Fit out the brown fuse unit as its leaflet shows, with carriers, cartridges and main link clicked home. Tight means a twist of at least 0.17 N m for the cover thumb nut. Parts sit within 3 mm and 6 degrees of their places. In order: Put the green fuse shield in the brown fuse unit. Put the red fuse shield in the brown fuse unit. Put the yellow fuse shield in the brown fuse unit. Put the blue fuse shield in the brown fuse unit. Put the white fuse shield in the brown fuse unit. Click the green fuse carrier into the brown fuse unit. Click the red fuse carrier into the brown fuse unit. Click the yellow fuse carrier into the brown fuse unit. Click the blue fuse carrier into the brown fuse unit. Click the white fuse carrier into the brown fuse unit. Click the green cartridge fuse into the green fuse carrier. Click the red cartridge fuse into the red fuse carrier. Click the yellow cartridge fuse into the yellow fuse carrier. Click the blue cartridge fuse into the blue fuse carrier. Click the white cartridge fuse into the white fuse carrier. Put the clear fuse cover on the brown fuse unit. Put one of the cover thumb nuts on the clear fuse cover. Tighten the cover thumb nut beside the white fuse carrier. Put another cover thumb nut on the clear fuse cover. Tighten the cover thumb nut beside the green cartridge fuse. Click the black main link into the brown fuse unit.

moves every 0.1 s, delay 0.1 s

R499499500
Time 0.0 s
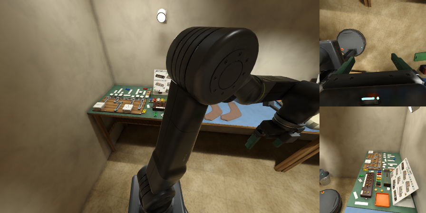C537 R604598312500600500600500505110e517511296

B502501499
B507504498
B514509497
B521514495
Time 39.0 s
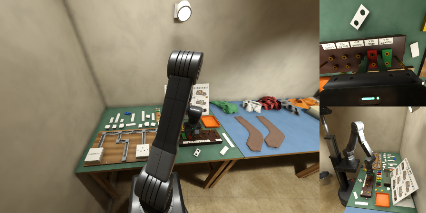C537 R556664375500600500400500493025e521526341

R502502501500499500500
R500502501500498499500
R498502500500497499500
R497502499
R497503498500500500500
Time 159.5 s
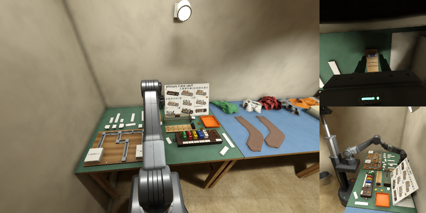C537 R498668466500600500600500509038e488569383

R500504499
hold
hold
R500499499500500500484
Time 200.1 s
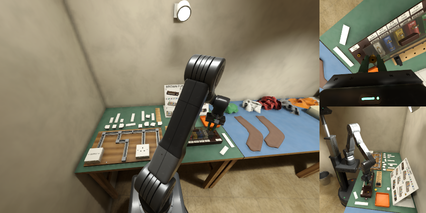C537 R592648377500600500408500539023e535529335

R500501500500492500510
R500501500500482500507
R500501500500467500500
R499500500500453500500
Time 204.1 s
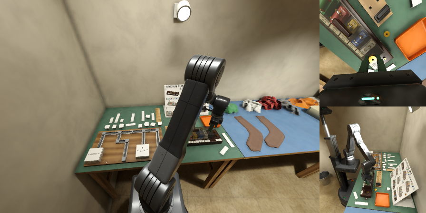C537 R592649378499600500569500573022e536529336

R499500499500554499500
R499500499500553500500
R499500499500553500500
R499500499500554500500
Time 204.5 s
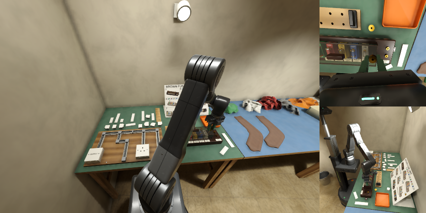C537 R592649378500600500600500503022e536529336

R499500499500554500500
R499500499500554500500
R499500499500554500500
R499499499500554500500
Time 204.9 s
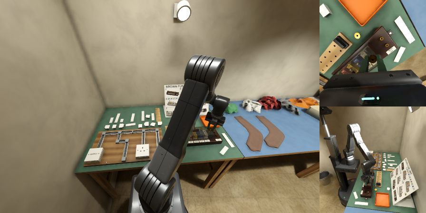C537 R592649378500600500572500430022e536529336

R499500499500554500500
R499500499500554500500
R499500499500554500500
R499500499500554500500
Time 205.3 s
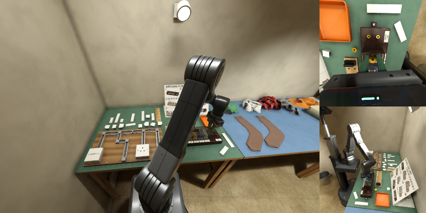C537 R592649378500600500500500400022e535529336

R499500499500554500500
R499500499500554500500
R499500499500554500500
R499500499500554500500
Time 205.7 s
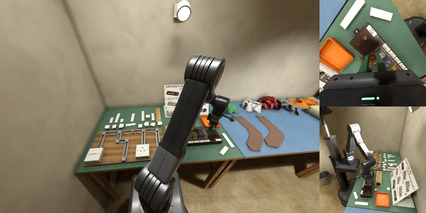C537 R592649378500600500429500430022e535529336

R499500499500553500500
R499499499500553500500
R499499499500554500500
R499500499500551500500
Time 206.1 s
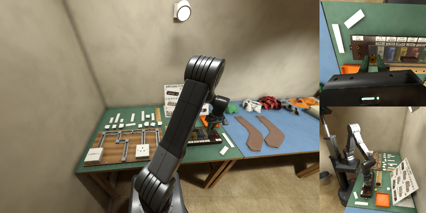C537 R592649378500600500400500501022e535529336

R499499499500532500500
R499499499500512500500
hold
hold
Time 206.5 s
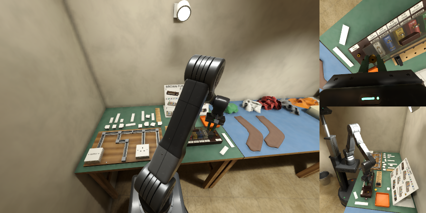C537 R592649378500600500408500539022e535529336

R499499499500492500510
R499499499500482500508
R500499499500467500500
R500499499500454500500
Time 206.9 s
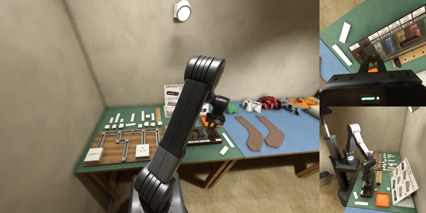C537 R592649378500600499402500521032e535529336

R499500499501447500500
R499500499501446500500
R499499499500446500500
R499499499500446500500
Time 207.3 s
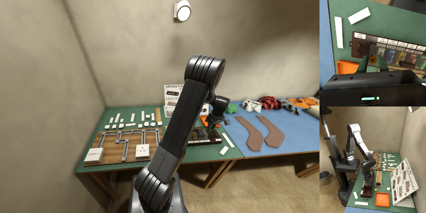C537 R592649378500600500415500447030e535529336

R499499500500446500500
R499499499500447500500
R499499499500446500500
R499499499500446500500
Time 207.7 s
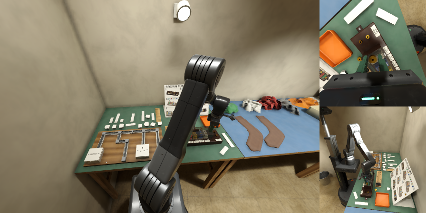C537 R592649378500600500478500403030e536529336

R499499499500446500500
R499499499500446500500
R499499499500446500500
R500499500500447500500
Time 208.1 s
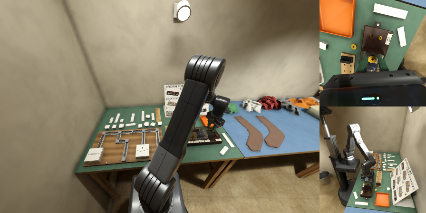C537 R592649378500600500554500416030e536529336

R499500500500447500500
R499500499500446500500
R499499499500446500500
R499499499501446500500
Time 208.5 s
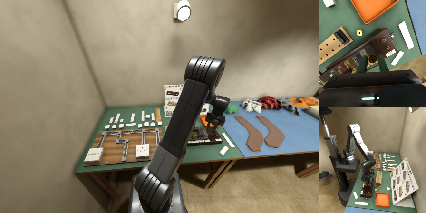C537 R592649378499600500598500480030e536530336

R499499499501446500500
R500499499500446499500
R500499499500446499500
R499499499500446500500
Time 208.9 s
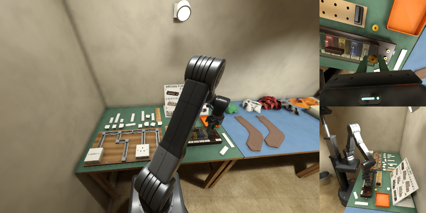C537 R592649378500600500583500556030e536529336

R499499499500446500500
R499499500500446500500
R499499499500447500500
R499499499500447500500
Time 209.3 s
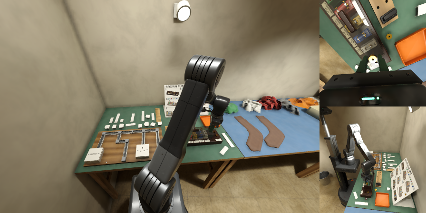C537 R592649378500600500518500598030e536530336

R499499499501446500500
R499499499501451500487
R499499499500476500500
R499499499500505500500
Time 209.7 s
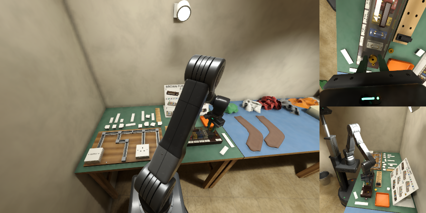C537 R592649378500600500449500586030e536529336

R499500500500531500500
R499499499500546500500
R499499499500552500500
R499499499500554500500
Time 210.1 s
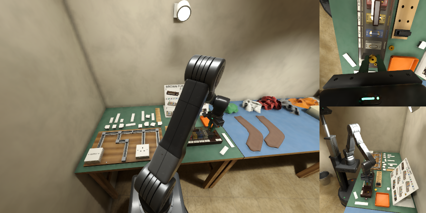C537 R592649378500600500495500600022e536529336

R499499499500554500494
R499499499500554500500
R499500499500554500500
R499500499500554500500
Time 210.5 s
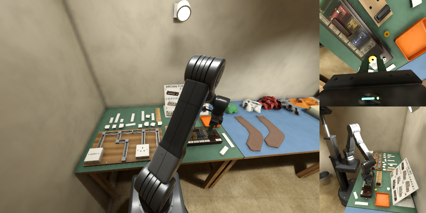C537 R592649378500600500568500573021e536529336

R499499499500554500500
R499499499500554500500
R499499499500554500500
R499499499500554500500
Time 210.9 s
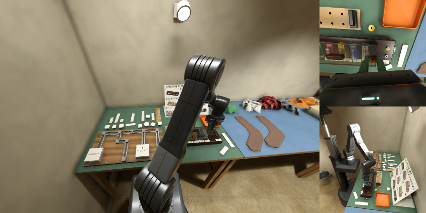C537 R592649378500600500600500502021e535529336

R499500499500554500500
R499500499500553500500
R499500499500553500500
R499499499500554500500
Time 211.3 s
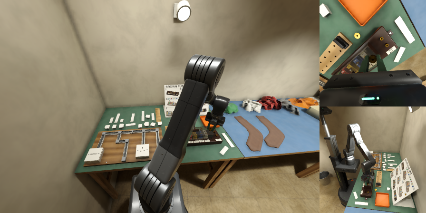C537 R592649378500600500572500431021e535529336

R499499499500554500500
R499500499500554500500
R499500499500554500500
R499500499500554500500
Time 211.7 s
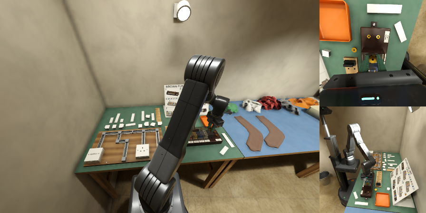C537 R592649378500600500501500400021e535529336

R499500499500554500500
R499499499500554500500
R499500499500554500500
R499500499500554500500
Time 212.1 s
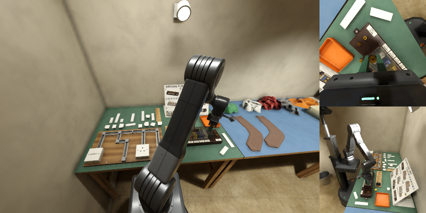C537 R592649378500600500429500429021e535529336

R499499499500554500500
R499499499500554500500
R499499499500554500500
R499499499500550500500
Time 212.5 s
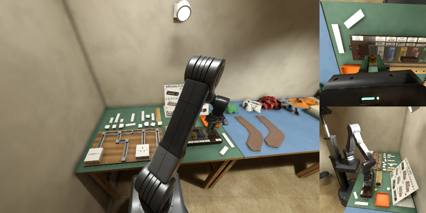C537 R592649378500600500400500501021e536530336

R499499499500532500500
hold
hold
hold
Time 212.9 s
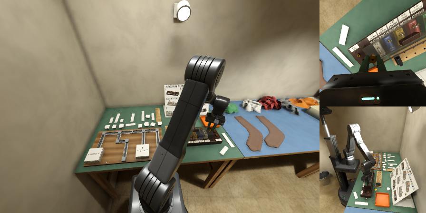C537 R592649378499600500408500538021e536530336

R499499499500492499510
R499499499500482499509
R499499499500467500500
R499499499500454500500
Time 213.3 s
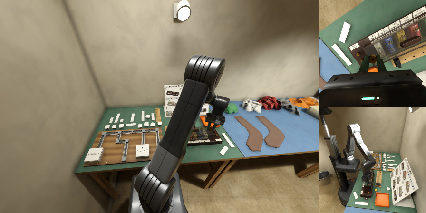C537 R592649378500600500402500521030e536529336

R500500499500448500500
R500499499500446500500
R499499499500446500500
R499499499500446500500
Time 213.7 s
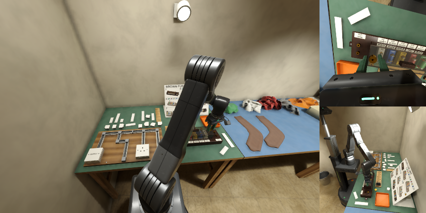C537 R592649378500600500415500447030e536529336

R499499499500447500500
R499499499500447500500
R499499499500446500500
R499500499500446500500
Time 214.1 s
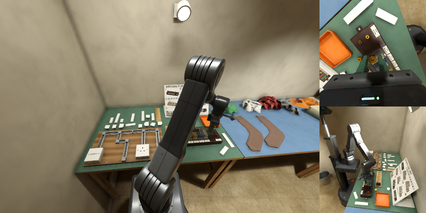C537 R592649378500600500478500403030e535529336

R499500499500446500500
R499499499500446500500
R499499499500446500500
R499499499500447500500
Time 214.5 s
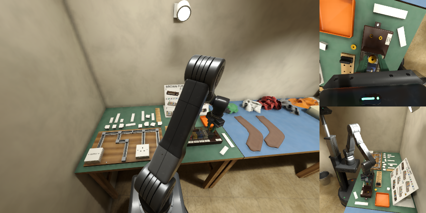C537 R592649378500600500554500416030e535529336

R499499499500447500500
R499499499500446500500
R500499500500446500500
R500499500500446500500
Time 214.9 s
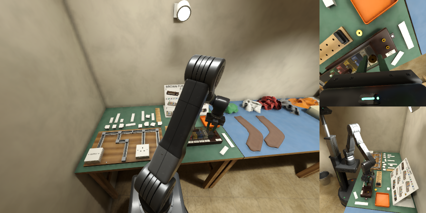C537 R592649378500600500598500479030e536529336

R499499499500446500500
R499499499500447500500
R499499499500447500500
R499499499500446500500
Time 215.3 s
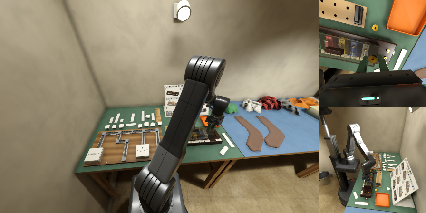C537 R592649378500600500584500555030e536530336

R499499499500446500500
R499499499501446500500
R499499500501446500500
R499499499500447500500
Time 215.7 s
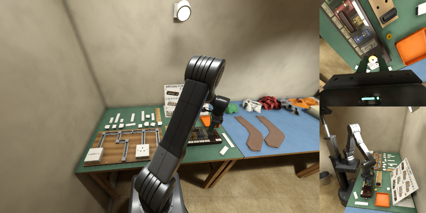C537 R592649378499600500519500598030e536529336

R499500499500447499500
R499500499500451500487
R499499499500476500500
R500499499500505500500
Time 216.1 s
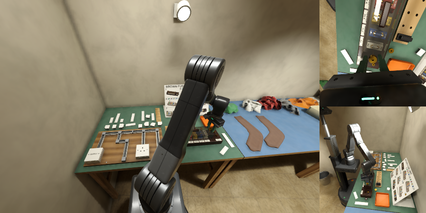C537 R592649378500600499450500587030e536530336

R500499499501530500500
R499499499500546500500
R499499499500553500500
R499499500500554500500
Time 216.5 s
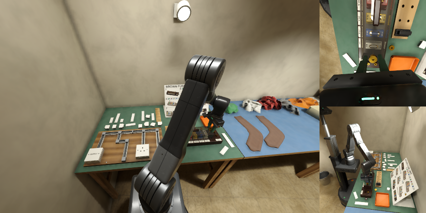C537 R592649378500600500497500600030e536530336

R499499499500554500500
R499499499500554500500
R499499499500554500500
R499499499500553500500
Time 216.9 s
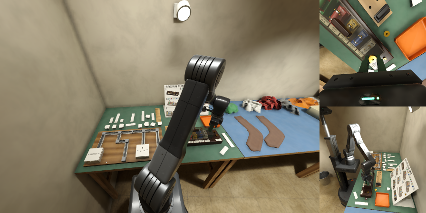C537 R592649378500600500569500572022e536529336

R499499499500553500494
R499499499500554500500
R499499499500554500500
R499499499500554500500
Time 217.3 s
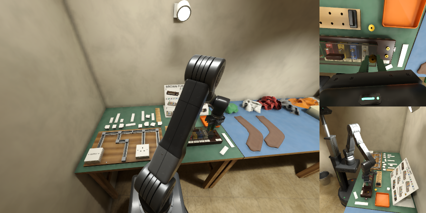C537 R592649378500600500600500502021e536529336

R499499499500554500500
R500499499500554500500
R500499499500554500500
R500499499500554500500
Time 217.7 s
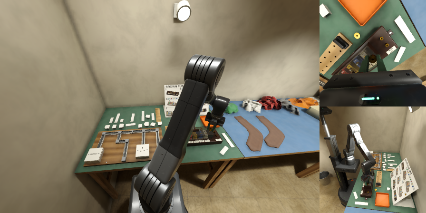C537 R592649378500600500571500430021e536529336

R500499499500554500500
R500499499500554500500
R500499499500554500500
R500499499500554500500
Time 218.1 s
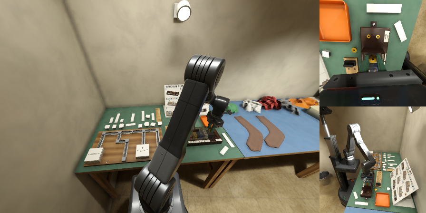C537 R592649378500600500500500400021e536529336

R500499499500554500500
R500499499500554500500
R500499499500554500500
R500499498500554500500
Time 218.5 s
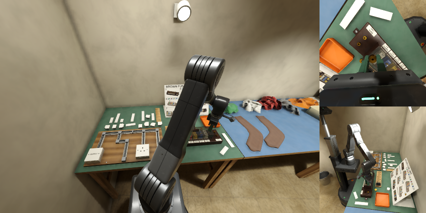C537 R592649378500600500428500430021e536530336

R500499498500553500500
R500499498500553500500
R500499498500554500500
R499499498500551500500
